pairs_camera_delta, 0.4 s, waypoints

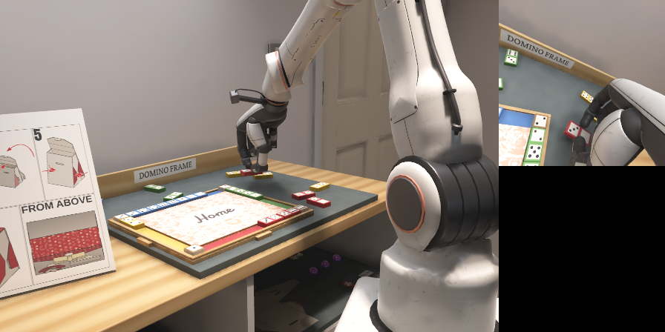R 9 14 1227, 1 97 24, -38 -22 90, 8, tips 25 44 155, 25 85 157, 9 61 92, -14 58 83, -30 58 75. Base. Camera 372, -2 -97 -24

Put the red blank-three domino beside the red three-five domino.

position x=-1 y=+9 z=-31 rotation rx=-0.3 ry=+15.3 rz=+3.4 grip=-8 thumb thumb_x=+1 thumb_y=+7 thumb_z=-2 index index_x=+1 index_y=-6 index_z=-3 middle middle_x=+0 middle_y=+2 middle_z=-3 ring ring_x=-1 ring_y=+2 ring_z=-3 little little_x=+0 little_y=+1 little_z=-2 | base forward=+0 left=+0 turn_left=+0.0
